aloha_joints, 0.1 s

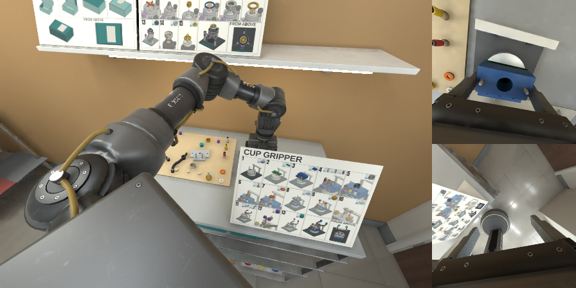R joints 134 30 -120 93 -84 36 145, 529 -288 376, 0 0 -100, 0 -100 0, 110. L joints 98 24 -119 80 -65 12 1, 596 251 85, 0 -1 -100, 57 -82 1, 100. Torso joints 819. Base. Head 44 44. Camera 111 57 639, 52 49 -70, 69 -73 0
[1.709, 0.426, -2.082, 1.398, -1.136, 0.204, 0.014, 0.91, 2.335, 0.532, -2.086, 1.631, -1.464, 0.634, 2.533, 1.00, 0.819, 0.000, 0.000, 0.000, 0.759, 0.769]

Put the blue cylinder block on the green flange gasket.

[1.700, 0.428, -2.082, 1.400, -1.131, 0.196, 0.015, 0.82, 2.335, 0.533, -2.085, 1.633, -1.464, 0.634, 2.534, 1.00, 0.819, 0.000, 0.000, 0.000, 0.759, 0.769]
